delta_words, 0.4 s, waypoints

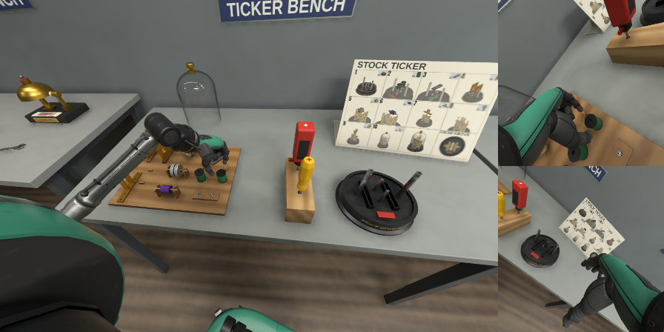R 472 184 98, 0 100 0, 6 0 100, 96, tips 15 -12 123, 21 106 124, 4 106 125, -13 107 122, -28 104 102. L -120 408 403, 0 100 1, -60 1 -80, 26, tips 15 -18 124, 15 -75 125, 6 -44 74, -10 -40 66, -21 -39 59. Base. Head 24 38. Camera 1282, -4 71 70, 100 6 0

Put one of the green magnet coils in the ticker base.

R right 0t500500500i500500500m500500500 L right 3 down 9 ccw 1 open 1t500500500i500500500m500500501r500500500l500500500 B500500500 E495500
